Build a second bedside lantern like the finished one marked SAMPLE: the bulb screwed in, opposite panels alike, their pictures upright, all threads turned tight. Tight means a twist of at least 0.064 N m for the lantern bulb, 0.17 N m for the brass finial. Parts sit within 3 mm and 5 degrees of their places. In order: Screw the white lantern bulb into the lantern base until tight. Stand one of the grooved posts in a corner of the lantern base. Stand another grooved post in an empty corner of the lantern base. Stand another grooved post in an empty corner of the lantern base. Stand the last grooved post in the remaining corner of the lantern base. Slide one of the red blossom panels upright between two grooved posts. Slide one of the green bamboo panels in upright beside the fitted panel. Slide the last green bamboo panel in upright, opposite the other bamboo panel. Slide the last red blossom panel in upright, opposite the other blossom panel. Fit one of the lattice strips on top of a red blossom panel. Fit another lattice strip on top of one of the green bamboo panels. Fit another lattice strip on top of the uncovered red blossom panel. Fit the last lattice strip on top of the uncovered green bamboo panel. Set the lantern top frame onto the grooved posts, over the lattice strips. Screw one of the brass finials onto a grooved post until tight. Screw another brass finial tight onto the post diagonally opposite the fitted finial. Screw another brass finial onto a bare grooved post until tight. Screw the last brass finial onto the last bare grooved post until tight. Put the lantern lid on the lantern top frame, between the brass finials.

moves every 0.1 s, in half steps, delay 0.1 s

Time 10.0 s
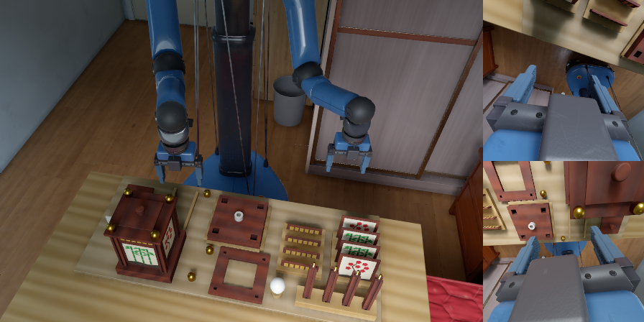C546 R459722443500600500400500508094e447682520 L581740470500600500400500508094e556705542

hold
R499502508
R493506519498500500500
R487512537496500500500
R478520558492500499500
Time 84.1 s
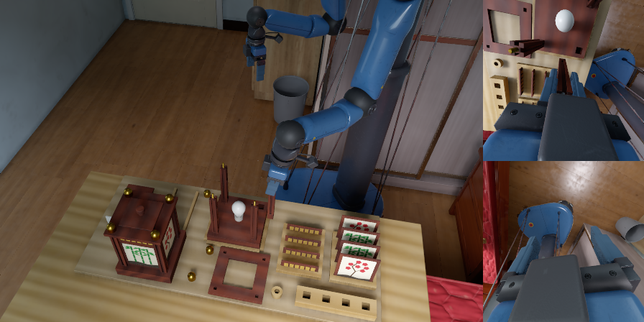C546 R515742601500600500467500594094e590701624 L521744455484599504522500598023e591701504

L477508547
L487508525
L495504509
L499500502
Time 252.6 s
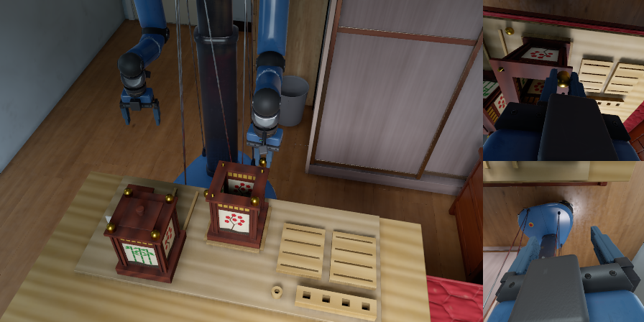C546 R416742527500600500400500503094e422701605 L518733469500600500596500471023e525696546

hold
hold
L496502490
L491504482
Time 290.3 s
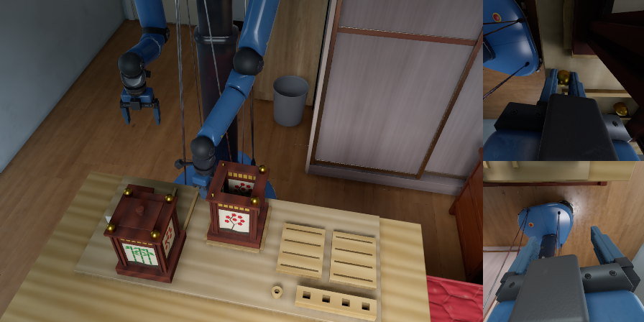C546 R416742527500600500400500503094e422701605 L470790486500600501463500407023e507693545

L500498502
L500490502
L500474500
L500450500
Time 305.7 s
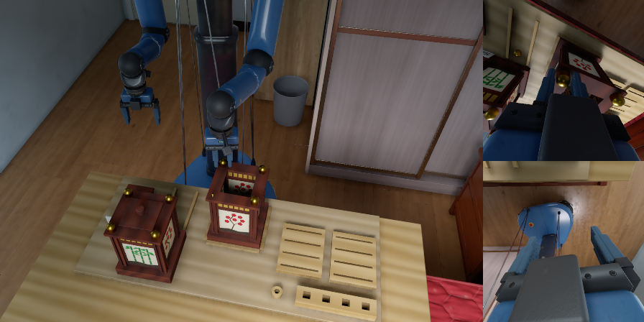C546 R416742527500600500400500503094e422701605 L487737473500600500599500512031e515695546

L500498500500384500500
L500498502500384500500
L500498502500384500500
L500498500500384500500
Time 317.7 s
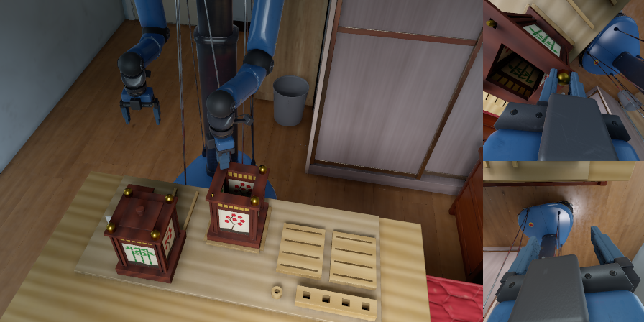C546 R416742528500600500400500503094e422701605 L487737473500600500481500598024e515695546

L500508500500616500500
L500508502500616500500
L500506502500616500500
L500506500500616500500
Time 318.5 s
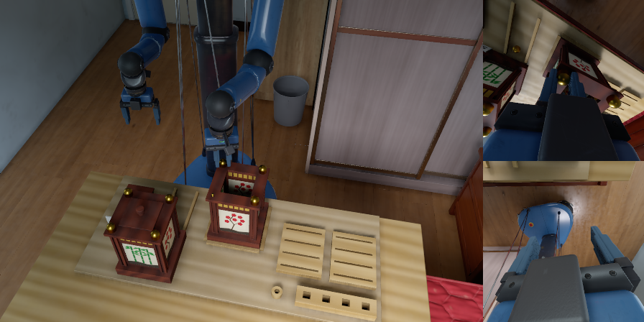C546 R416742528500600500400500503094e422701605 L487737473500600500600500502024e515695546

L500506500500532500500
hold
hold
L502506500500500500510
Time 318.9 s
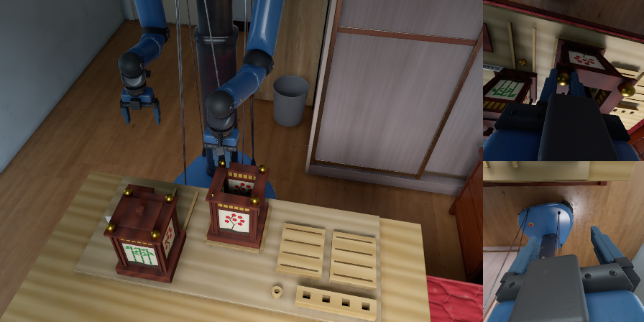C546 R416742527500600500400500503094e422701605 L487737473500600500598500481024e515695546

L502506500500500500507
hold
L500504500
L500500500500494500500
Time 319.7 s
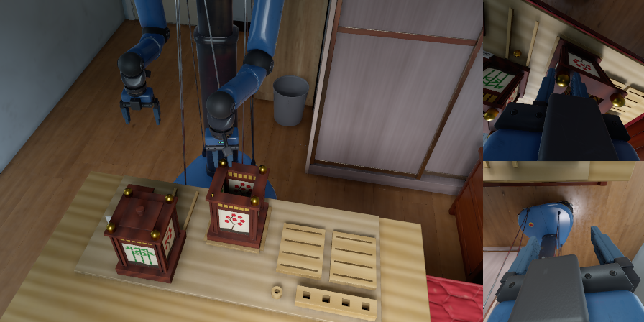C546 R416742527500600500400500503094e422701605 L487738473500600500599500511031e515695546

L500498500500388500500
L500498500500388498500
L500498500500388498500
L500498500500386500500
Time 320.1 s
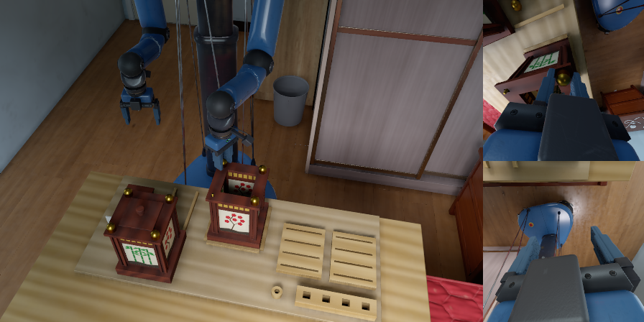C546 R416742527500600500400500503094e422701605 L487737473500600500557500582031e515695546

L500498500500386500500
L500498500500386500500
L500498500500386500500
L500498500500386500500
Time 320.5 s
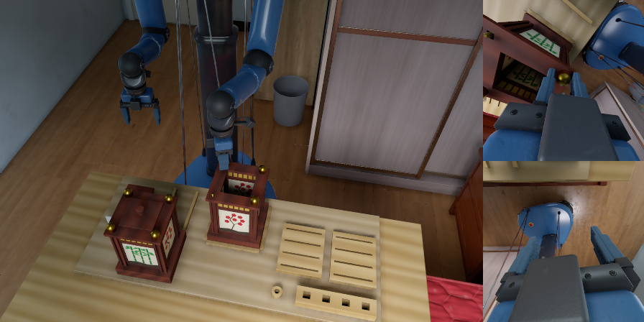C546 R416742527500600500400500503094e422701605 L487737473500600500473500596031e515695546

L500500502500386500500
L500500502500388500500
L500500500500388500500
L500500500500390500500
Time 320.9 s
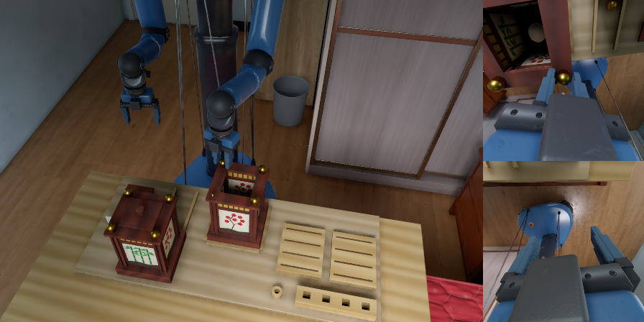C546 R416742527500600500400500503094e422701605 L487737473500600500409500541031e515695546

L500500500500414500500
L500498500500440500469
L500498500500468500500
hold
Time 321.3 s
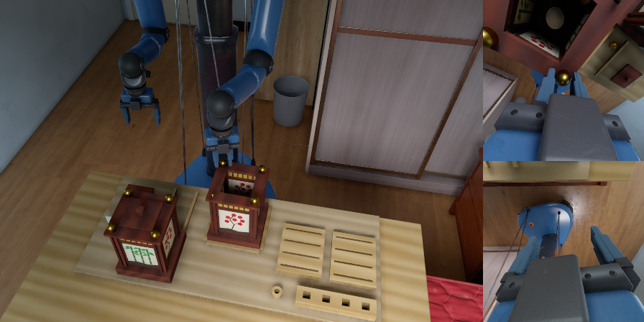C546 R416742527500600500400500503094e422701605 L487737473500600500401500483031e515695546

hold
hold
hold
L500500500500508500500
L500502500500544500500
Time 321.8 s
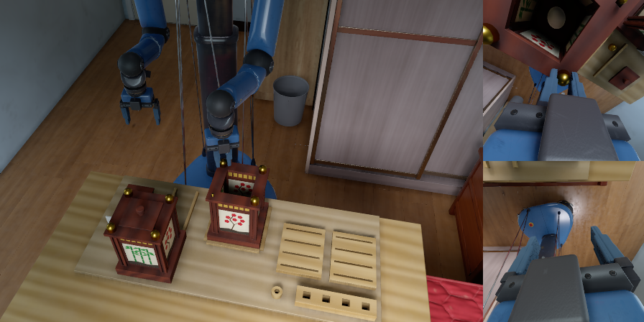C546 R416742527500600500400500503094e422701605 L487737473500600500402500482023e515695546

L500504500500584500500
L500506500500602500500
L500508500500604500500
L500508500500604500500
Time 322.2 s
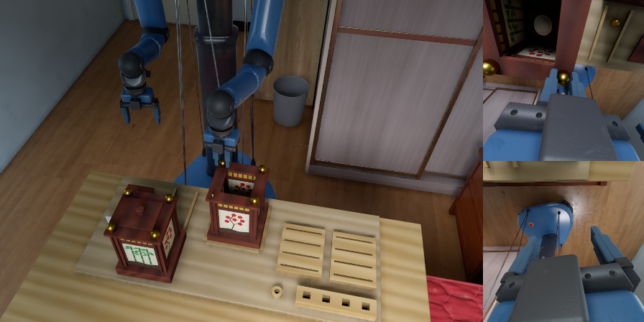C546 R416742527500600500400500503094e422701605 L487737473500600500406500535023e515695546

L500508500500606500500
L500508500500606500500
L502508500500604500500
L502508500500604500500
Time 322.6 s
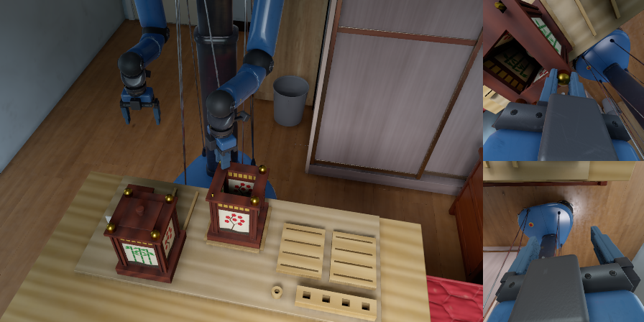C546 R416742528500600500400500503094e422701605 L487737473500600500460500592023e515695546

L502508500500606500500
L500508500500606500500
L500508500500606500500
L500506500500608500500
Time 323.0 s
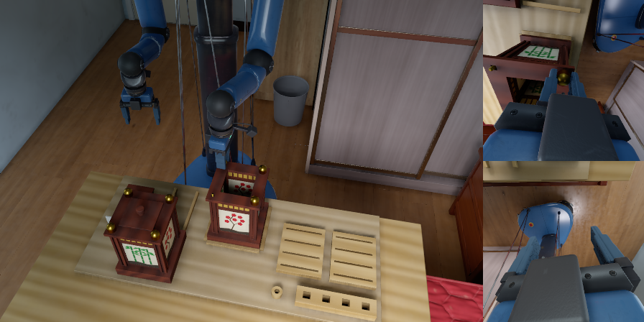C546 R416742528500600500400500503094e422701605 L487737473500600500537500593024e515695546

L500506500500608500500
L500504500500606500500
L500504500500604500500
L500504500500586500500
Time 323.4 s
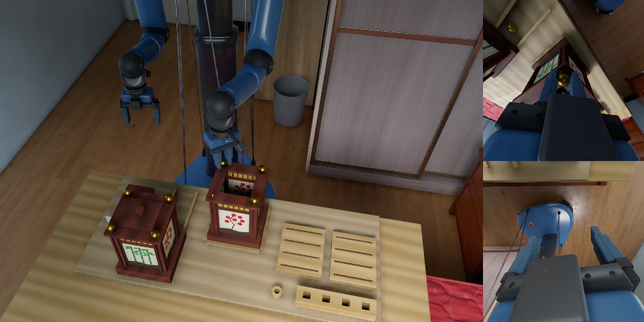C546 R416742527500600500400500503094e422701605 L487738473500600500592500538024e515695546

L500502500500564500500
L500502500500544500500
L500502500500528500500
L500502500500516500500
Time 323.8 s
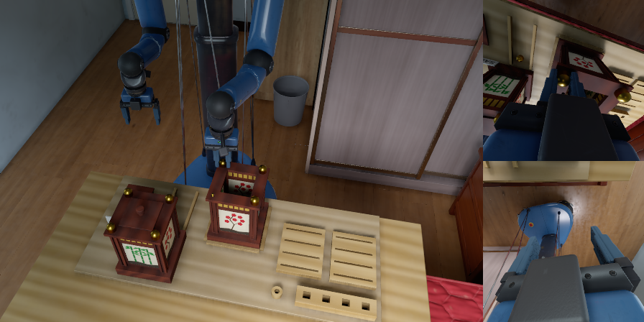C546 R416742527500600500400500503094e422701605 L487738473500600500599500488023e515695546

hold
hold
L500502500500502500512
hold
hold
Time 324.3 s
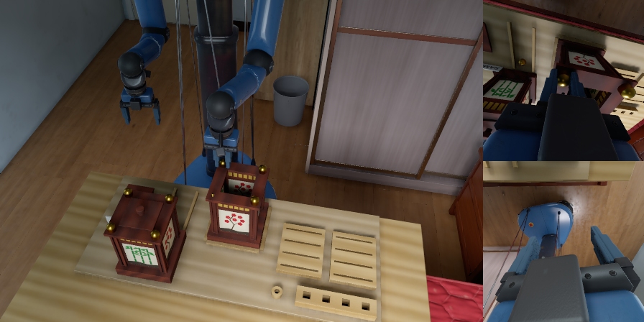C546 R416742527500600500400500503094e422701605 L487738473500600500598500482023e515695546

hold
hold
hold
L500498500
L500488500
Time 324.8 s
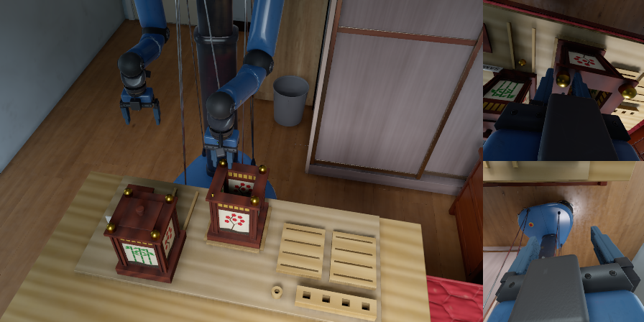C546 R416742527500600500400500503094e422701605 L487738473500600500598500481035e515695546

L500476500
L500462500498500500500
L500454498494500502500
L498460496484500506500
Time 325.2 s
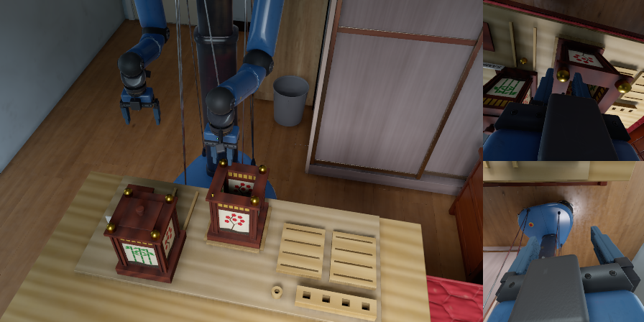C546 R416742527500600500400500503094e422701605 L487733473500600499598500481035e515695546

L498472494476500509500
L498482496478500509500
L498488498484500506500
L500492498490500504500
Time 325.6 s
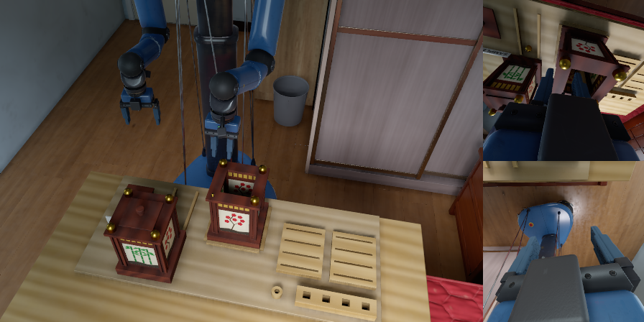C546 R416742527500600500400500503094e422701605 L486726472494599485598503481035e517697551

L500498498
hold
hold
hold
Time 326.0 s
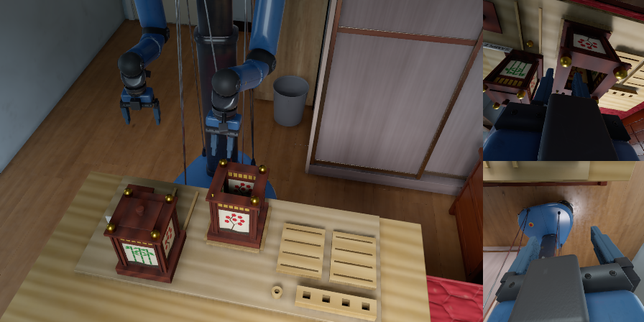C546 R416742527500600500400500503094e422701605 L486726472492598481598504481035e517698552

B500498492
B500493477
B500488461
B499485448
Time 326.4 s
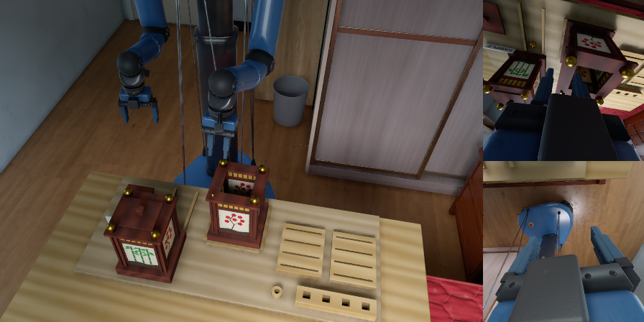C546 R413741529499600500400499507094e421701607 L482726471491598481597504477035e514698551

B499483439
B499482435
B499482435
B499483441
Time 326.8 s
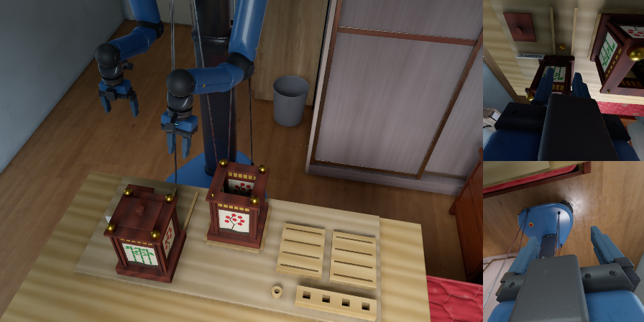C546 R393742543500600500403500525094e415701618 L449726473489598483592504460035e497698546

B500486451
B500490463
B500495478
hold
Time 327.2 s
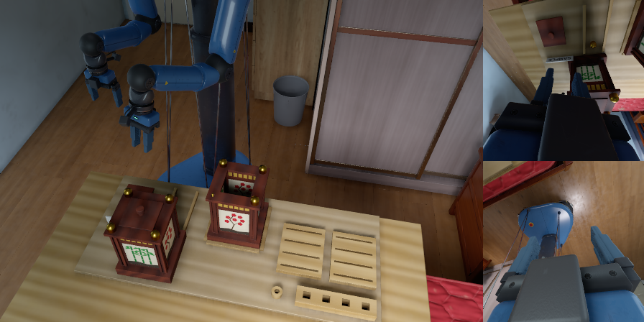C546 R378742557500600499408500539094e412701627 L423725480486598485585503447035e482698544

hold
hold
hold
hold
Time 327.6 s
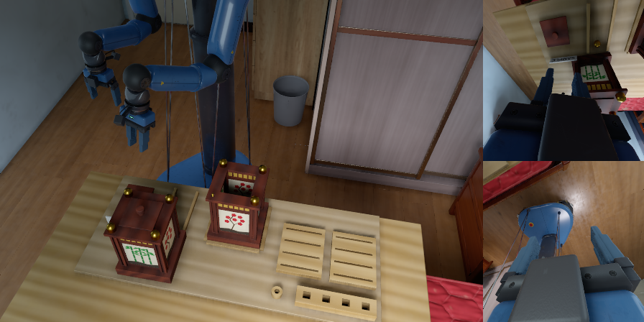C546 R378742558500600500409500540094e412701628 L422726480486598485584504446035e481698543

hold
R498502501 L498502501
R500510500e500510500 L500510500e500510500
R502516499e500520500 L502518499e500520500
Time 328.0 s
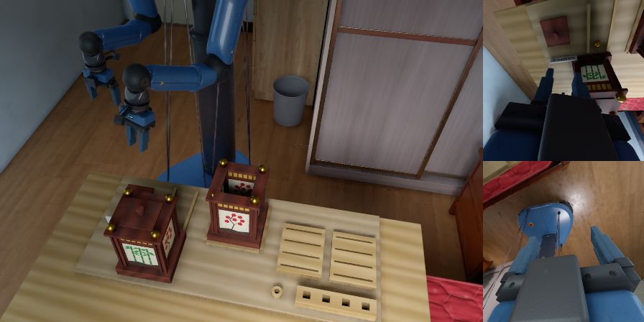C546 R377742558500600500409500540094e412701628 L421726480486598485584504446035e481698544

R502512499e500516500 L502514499e500516500
hold
hold
hold
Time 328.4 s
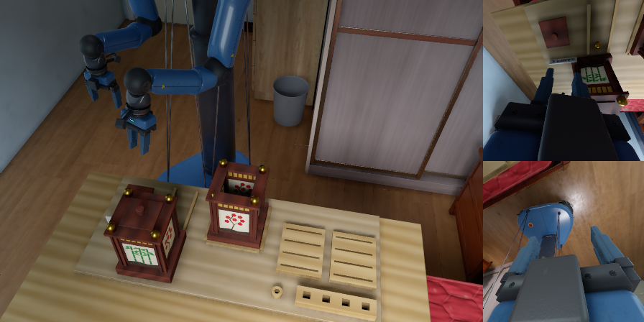C546 R378744558500600500409500540094e412704628 L422728480486598485584504446035e481701543

hold
hold
L505502502500494500503
L512504503500484500500
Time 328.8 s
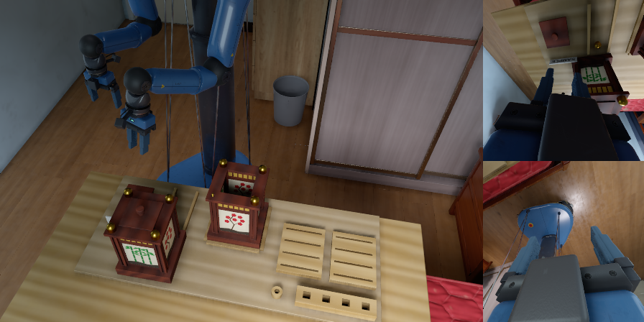C546 R377744558500600500409500540094e412703628 L422728480486598485584504446035e481701543

L520510506502470499500
L528516510502456499500
L539520516502442499500
L547524519504428498500
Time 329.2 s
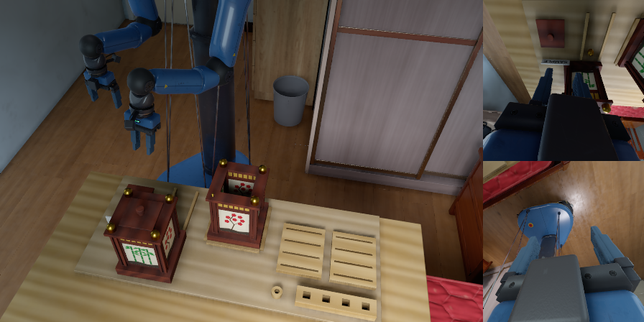C546 R377744558500600500409500540094e412703628 L426731482490598483594504466038e483702546

L555528522504416498500
L561532524504410498500
L561532524504408500500
L559530525503406501500
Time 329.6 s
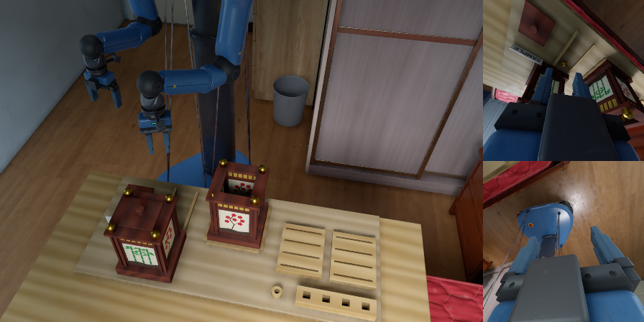C546 R377744558500600500409500540094e412703628 L438737486501599483596503527038e489704552

L559532525503406501500
L560532526504406500500
L560532526503406503500
L555532526502408504500
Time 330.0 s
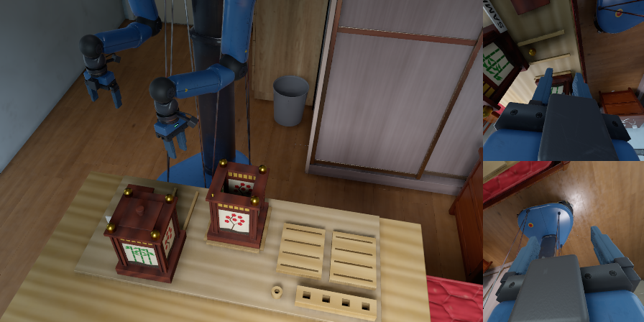C546 R377744558500600500409500540094e412703628 L451744492510599490554503584038e495705557

L550532520502406504500
L541530513502406504500
L527530501501406502500
L515532489499406503500
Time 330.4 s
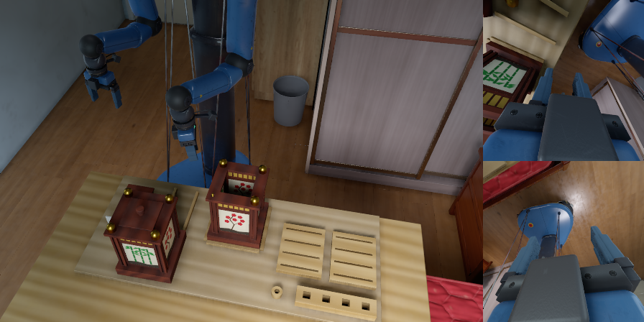C546 R378744558500600500409500540094e412703628 L462751496511599500485502599038e499706562

L500532476497408503500
L487530466497408503500
L476530456497406503500
L471530449497406503500
